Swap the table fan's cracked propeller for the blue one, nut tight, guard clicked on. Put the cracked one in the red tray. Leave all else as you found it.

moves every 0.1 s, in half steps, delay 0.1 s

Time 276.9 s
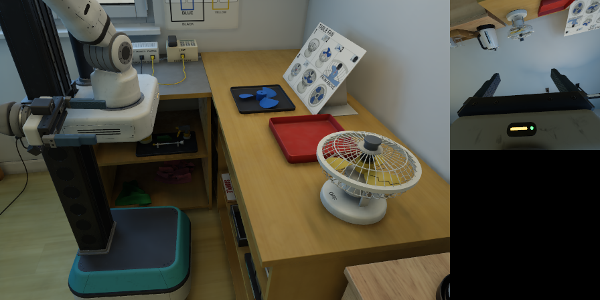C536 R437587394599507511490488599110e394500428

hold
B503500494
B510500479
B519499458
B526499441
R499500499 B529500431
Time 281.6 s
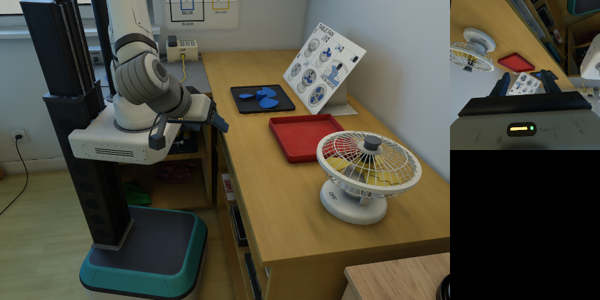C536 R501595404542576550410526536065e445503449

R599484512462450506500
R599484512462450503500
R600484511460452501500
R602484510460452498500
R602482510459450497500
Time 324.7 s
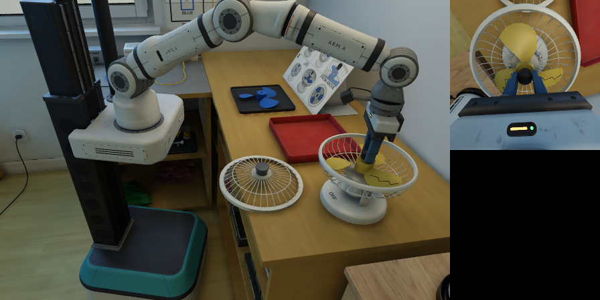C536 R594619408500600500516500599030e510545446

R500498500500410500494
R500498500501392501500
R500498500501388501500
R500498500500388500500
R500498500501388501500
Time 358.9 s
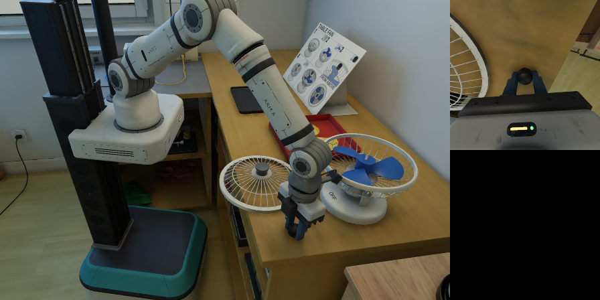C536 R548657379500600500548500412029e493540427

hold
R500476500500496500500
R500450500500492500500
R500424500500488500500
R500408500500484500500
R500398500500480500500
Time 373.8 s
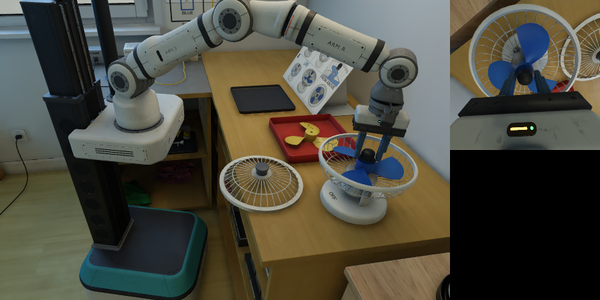C536 R593619408500600500400500506040e510545446

R500498500500386500500
R500498500500386500500
R500500500501388501500
R500500500501388501500
R500500500500386500500
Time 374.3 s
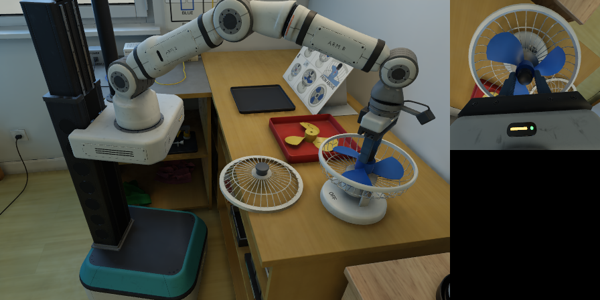C536 R594619408500600500445500417040e510546446

R497500500501386499500
R497498500501386499500
R500498500500388500500
R500500500500388500500
R500500500500386500500
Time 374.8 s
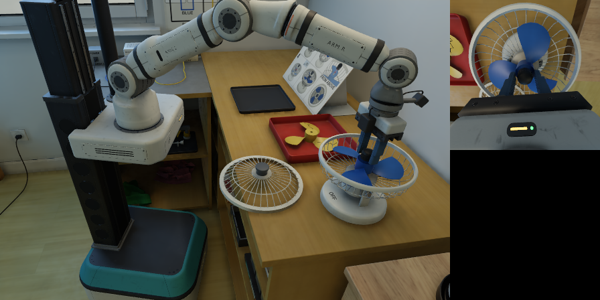C536 R594619408500600500544500410040e510545446

R500500500500386500500
R500500500500386500500
R500500500500386500500
R500498500500388500500
R500498500500388500500
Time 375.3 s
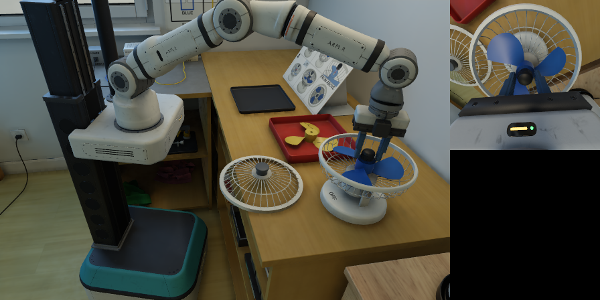C536 R594619408500600500600500494040e510545446

R500500500500394500500
R500500500500432500500
hold
R499498501500496500500
R499500499500500500486
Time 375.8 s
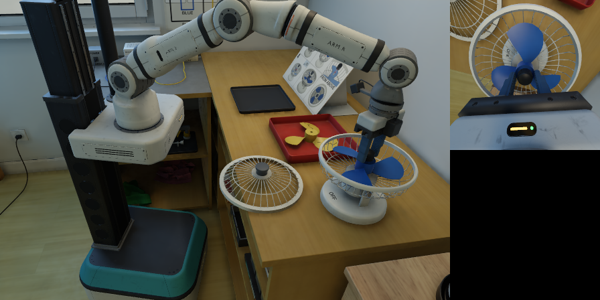C536 R594619408500600500585500552040e510545446

R499500499
R500500500
hold
hold
hold
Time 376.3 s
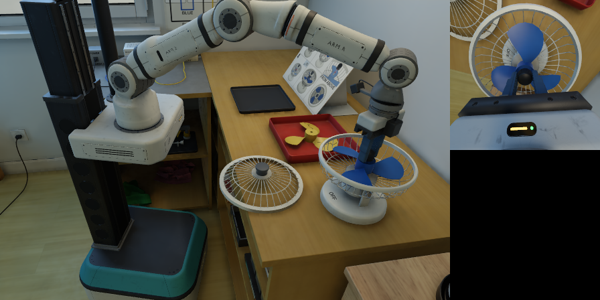C536 R594619408500600500585500552030e510545446

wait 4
R499498501
hold
hold
R497498500500546500500
R497498500500594500500
R497498500500612500500
R499498501500614500500
R499498501500614500500
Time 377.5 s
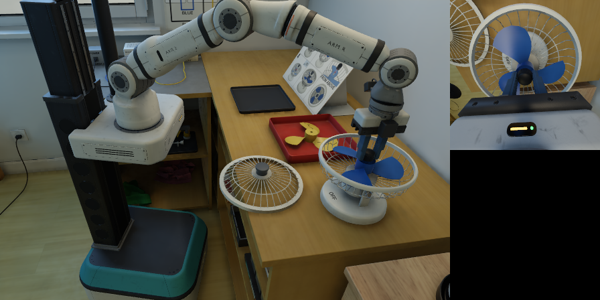C536 R594619408500600500600500491030e510545446

R499498501500614500500
R499498501500614500500
R499498501499614501500
R499498501499614501500
R499498501500614500500
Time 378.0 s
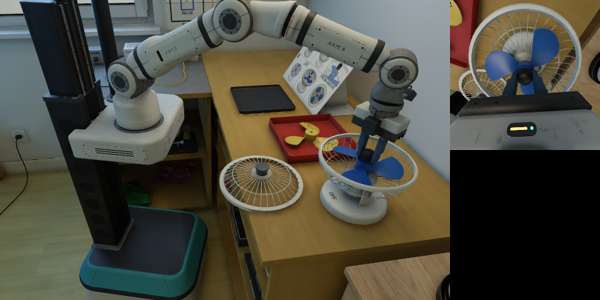C536 R594619408500600500542500409030e510545446

R499498501500612500500
R497498500499612501500
R497498500499614501500
R497498500499614501500
R497498500499614501500
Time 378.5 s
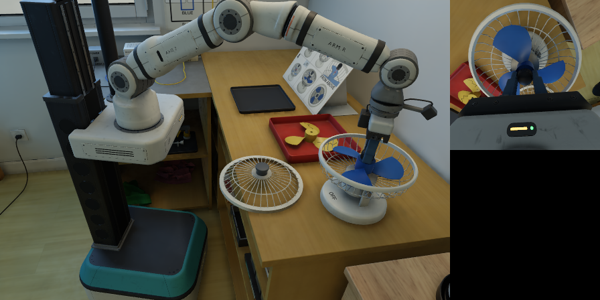C536 R594619408500600501442501418030e510545446

R497498500499614501500
R497498500499614501500
R497498500499614501500
R497498500499614501500
R497498500499612501500
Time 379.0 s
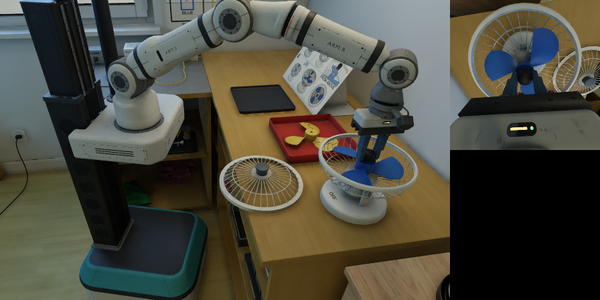C536 R594619408500600501400500509030e510545446

R497498500499612501500
R497498500499614501500
R497498500499614501500
R497498500499614501500
R497498500499614501500
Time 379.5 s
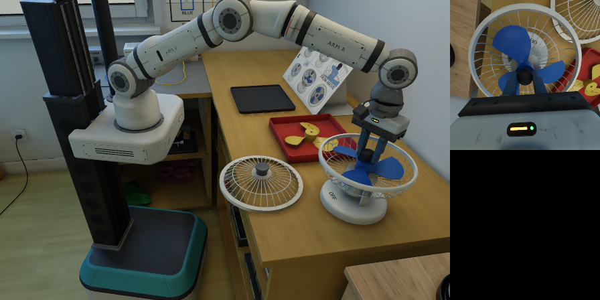C536 R594619408500600500458500591030e510545446

R497498500500606500510
R497498500500566500509
R497498500499526501500
hold
R500500500500492500500
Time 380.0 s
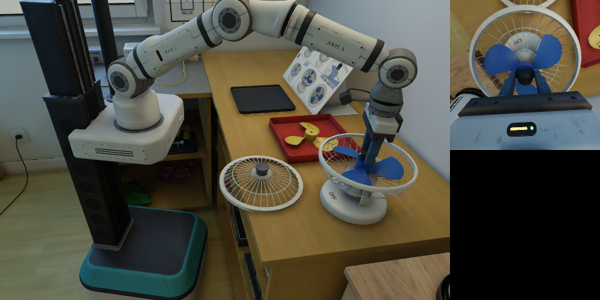C536 R593619408500600500519500598039e510545446

R500500500500452500500
R500498500500410500500
R500500500501390501500
R500500500501388501500
R500500500501388499500
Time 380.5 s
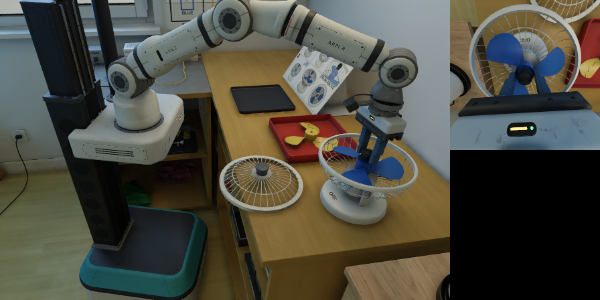C536 R593619408500600500455500590039e510545446

R499498501501386499500
R497498500500386500500
R500500500500386500500
R500500500501386501500
R500500500501386501500
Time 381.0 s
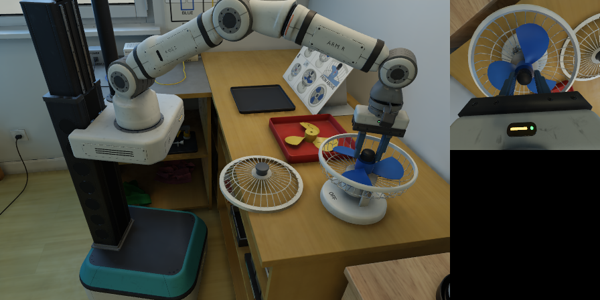C536 R593619408500600500400500506039e510545446

R500500500500388500500
R500498500500388500500
R499498501500386500500
R500500500501386501500
R500500500501386501500
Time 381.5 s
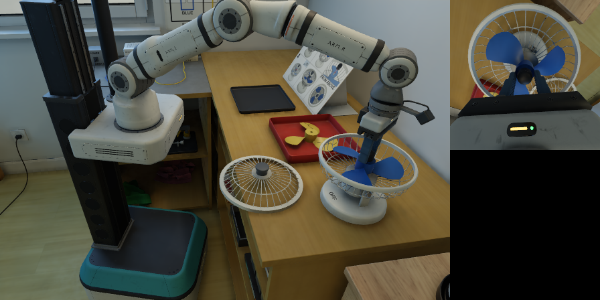C536 R593619408500600500445500417039e510545446

R500500500501386499500
R500498500501388499500
R499498499500388500500
R500500500500386500500
R499500501500386500500
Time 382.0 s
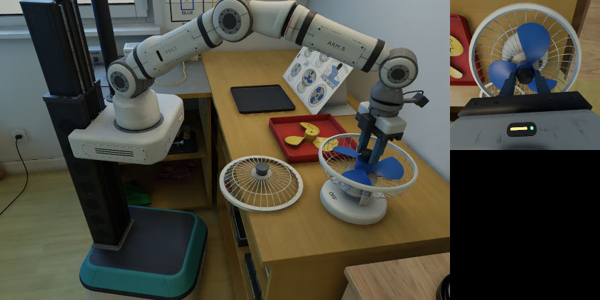C536 R593619408500600500544500410039e510545446

R499498501500386500500
R500500500500386500500
R500500500500388500500
R500500500500388500500
R500498500501386501500
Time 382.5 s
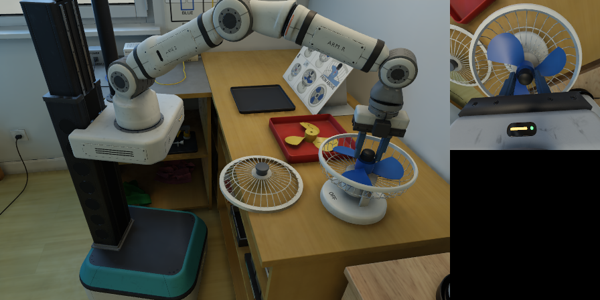C536 R593619408500600500600500494039e510545446

R500500500501394501500
R500500500500434500500
R499498499500476500500
R500498500500496500500
R500500500500500500487
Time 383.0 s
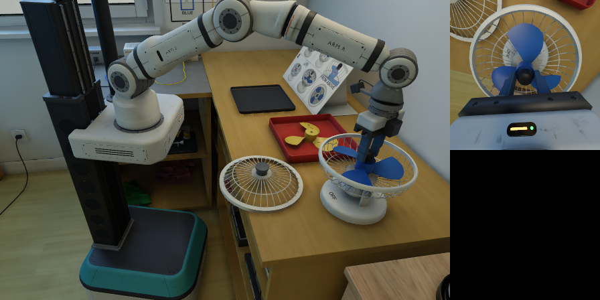C536 R593619408500600500585500552039e510545446

hold
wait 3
R499500499500500500495
hold
hold
R499500499500546500500
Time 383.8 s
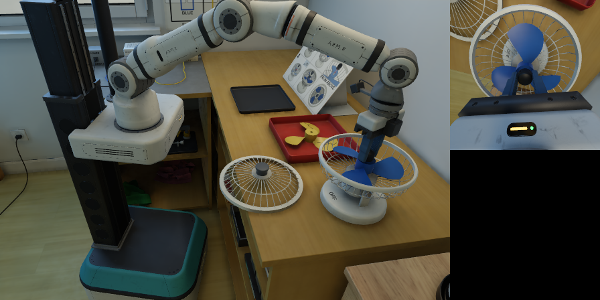C536 R594619408500600500585500552030e510545446

R499500499499594499500
R499500499499612499500
R499500499500614500500
R499500499500614500500
R497500500499614501500
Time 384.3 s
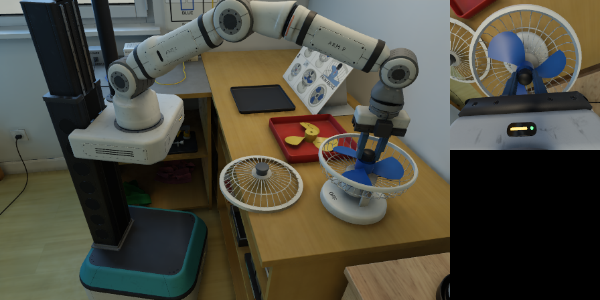C536 R594619408500600500592500461030e510545446

R497500500499614501500
R497500500499614501500
R497500500499616501500
R497500500499616501500
R497500500499614501500
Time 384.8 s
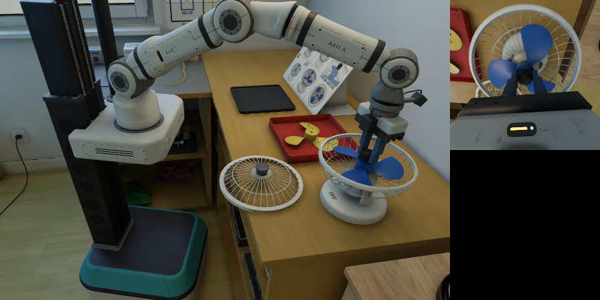C536 R594619408500600500512500401030e510545446

R497500500499614501500
R497500500499614501500
R496500501499614501500
R496500501499614501500
R496500501499614501500
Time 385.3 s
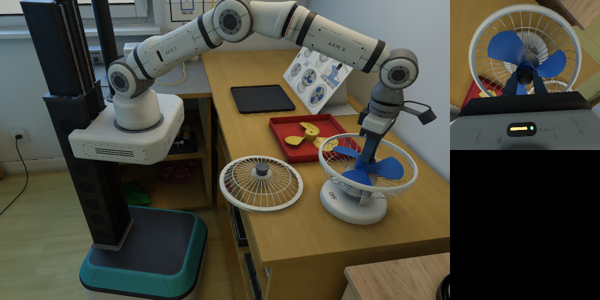C536 R594619408501600501420501440030e510545446

R496500501499616501500
R497500503499616501500
R499500501499614501500
R499500501500614503500
R499500501500614503500
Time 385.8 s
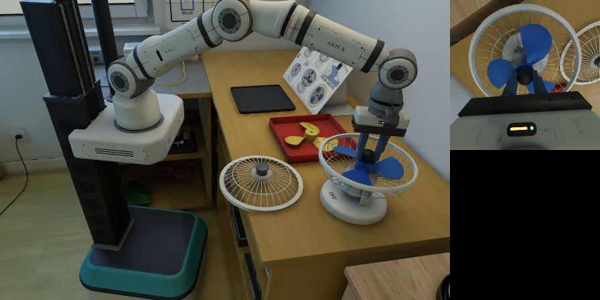C536 R594619408501600500408500540030e510545446

R499500501499614501500
R499500501500614500500
R499500501500614500500
R499500501500612500500
R499500501500606500510
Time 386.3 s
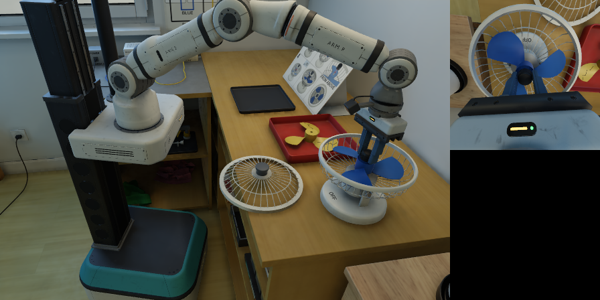C536 R593619408500600500488500599030e510545446

R499500501500568500509
hold
hold
R500498500500492500500
R500498500500454500500
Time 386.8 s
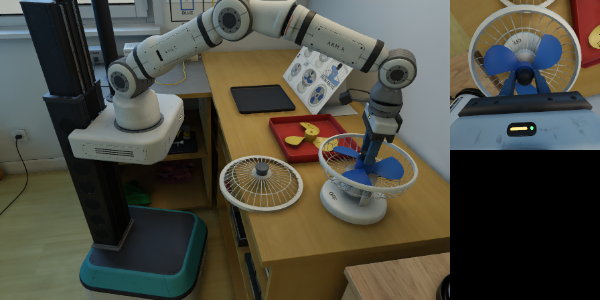C536 R593619408500600500516500599039e510545446

R500500500500412500500
R500500500500390500500
R500500500500386500500
R500500500500386500500
R500500500501388501500
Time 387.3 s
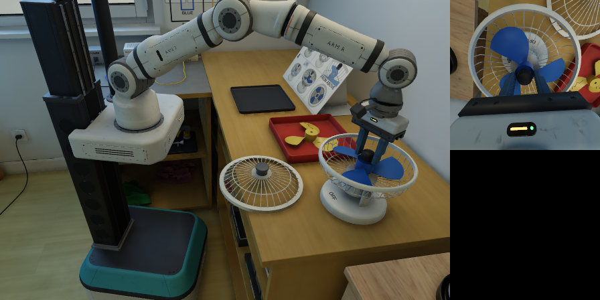C536 R593620408500600500430500571039e510545446

R499500499501388501500
R499498499500386500500
R500498500501386499500
R499498501500386500500
R500500500500386500500
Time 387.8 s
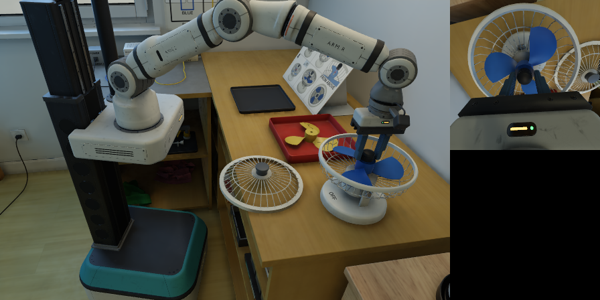C536 R593620408500600500403500475039e510545446

R500498500500386500500
R500500500501388501500
R500500500501388501500
R500500500500386500500
R499498501500386500500
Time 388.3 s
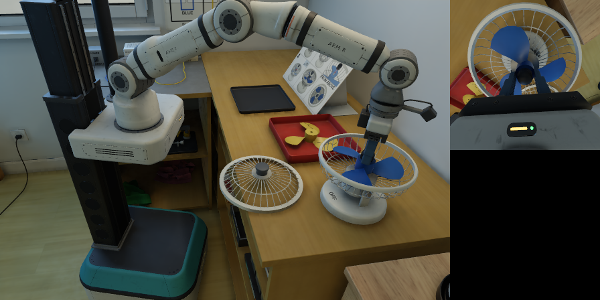C536 R593620408500600500473500404039e510545446

R499498501500386500500
R500500500500388500500
R499500499501388501500
R499500499501386501500
R500500500500386500500
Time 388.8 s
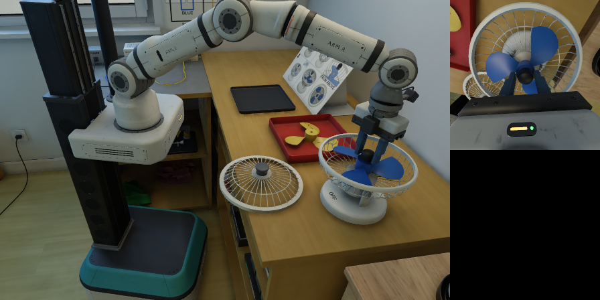C536 R593620408499600500570500429039e510545446

R500498500501386499500
R500498500501386499500
R500500500500388500500
R500500500500388500500
R500500500500394500500
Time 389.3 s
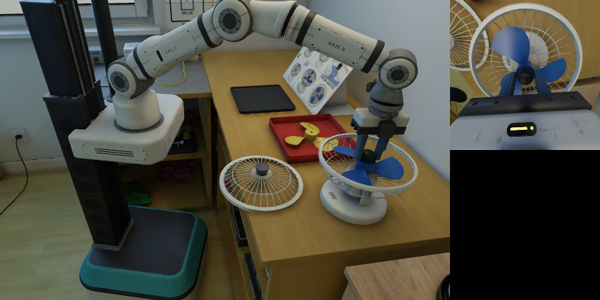C536 R593619408500600500597500525039e510545446

R500500500500432500500
hold
R499498501500496500500
R499500499500500500461
hold
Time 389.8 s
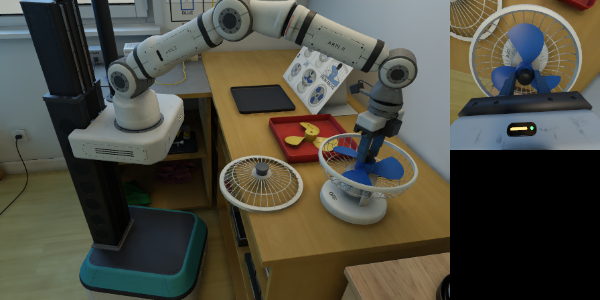C536 R593619408500600500585500553039e510545446

R500500500
hold
hold
hold
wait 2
R497498500500546500500
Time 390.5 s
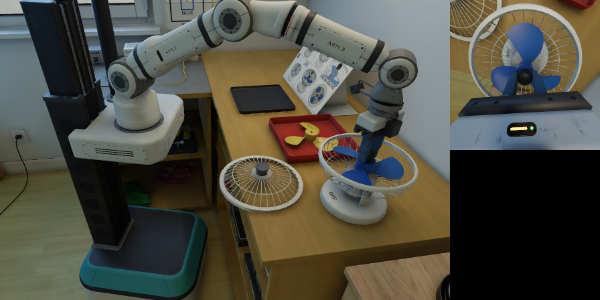C536 R594620408500600500585500552030e510545446

R497498500500594500500
R497500500500614500500
R497500500500614500500
R497498500500614500500
R497498500499614501500
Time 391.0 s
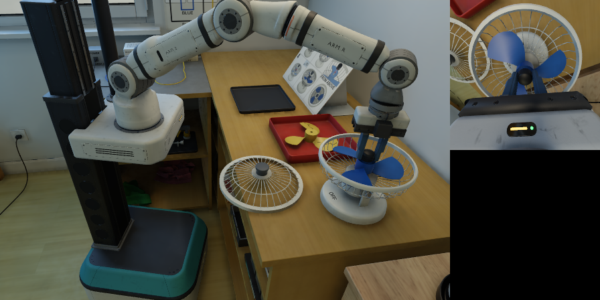C536 R594620408500600500592500461030e510545446

R497498500499616501500
R497498500500616500500
R497498500500614500500
R497498500499614501500
R497498500499614501500
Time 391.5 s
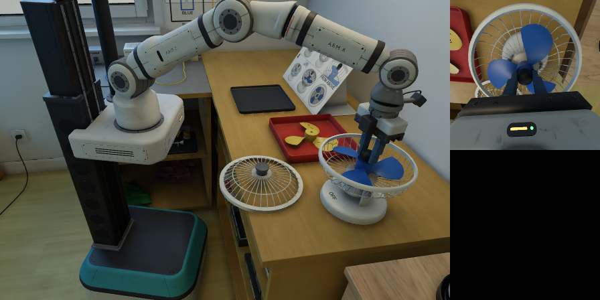C536 R594620408500600500512500401030e510545446

R497498500499616501500
R497498500499616501500
R497500500499614501500
R497500500499614501500
R497500500499610501500
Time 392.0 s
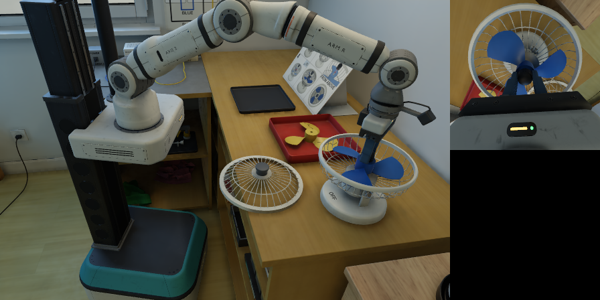C536 R594620408501600501420501440030e510545446

R497498500499588501500
R497498500499562501500
R499498501499550501500
R499498501499546501500
R499498501499546501500
